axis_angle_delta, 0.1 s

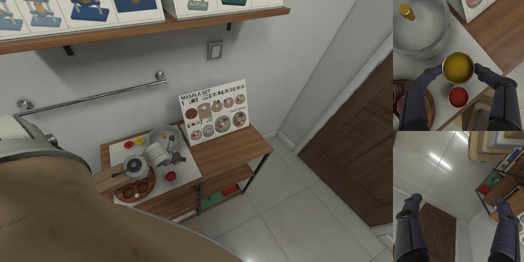R 302 -399 467, 0 0 -100, 0 100 0, 126, tips 0 -74 146, 0 74 147. L 346 342 114, 48 16 -86, 33 -94 1, 48, tips 0 32 146, 0 -32 146. Base. Head 33 49. Camera 78 42 758, 55 36 -76, 55 -84 0

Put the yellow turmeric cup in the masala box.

right position: 0.0 0.0 0.0; rotation: -0.59 -0.81 -0.02 0.1
left position: -4.8 1.7 0.0; rotation: 0.08 0.05 1.00 6.3; gripper: 3.3; thumb: 0.0 -1.4 -0.3; index: 0.0 2.0 -0.5
base: 0.0 0.0 0.0
head: -0.1 0.0
